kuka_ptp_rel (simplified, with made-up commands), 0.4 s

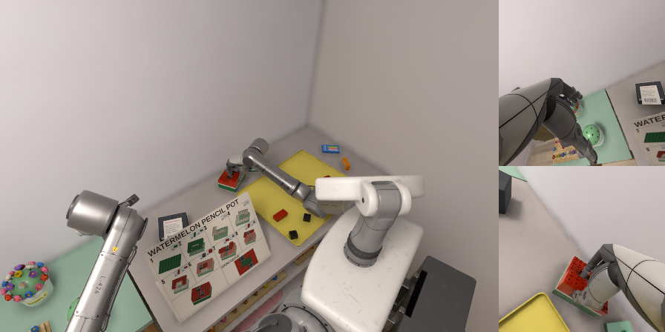R joints 30 25 -2 86 31 -75 -4, 725 -359 871, 2 1 -100, 97 24 2, 14, tips 15 30 134, 16 71 134, 7 49 68, -11 47 60. L joints 62 70 -29 124 71 -98 59, 604 298 1238, 0 0 -100, -100 0 0, 104, tips 9 10 133, 25 -112 135, 6 -113 135, -11 -113 131. Torso joints 762. Base. Camera 17 417 1913, 46 -57 -68, -79 -62 -1

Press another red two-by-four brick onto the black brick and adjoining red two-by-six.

R: PTP_REL {A1 0.31, A2 0.53, A3 0.33, A4 2.17, A5 0.23, A6 -2.19, A7 0.89}
R: GRIP(14.0)
R: SET_thumb({thumb_x -3.0, thumb_y -31.4, thumb_z 10.4})
R: SET_index({index_x -5.3, index_y 28.0, index_z 10.5})
L: PTP_REL {A1 -0.22, A2 0.40, A3 0.39, A4 0.50, A5 0.28, A6 0.03, A7 0.18}
